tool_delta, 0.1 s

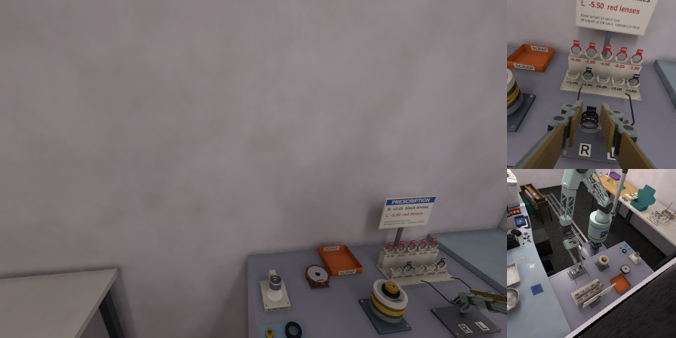R 715 616 478, -9 63 77, 99 0 12, 34. Camera 757, 0 34 94, 100 0 0

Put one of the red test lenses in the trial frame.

R526502496500500500500
